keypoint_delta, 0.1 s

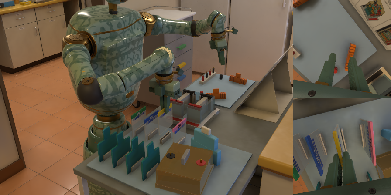R 45 578 1092, 0 100 -1, 82 -1 -57, 4. L 348 535 1494, 18 98 1, 2 0 -100, 24. Base. Camera 725, -2 43 90, 100 5 0

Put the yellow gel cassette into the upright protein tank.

R508462526506499501499499506 L500500500 B500500500
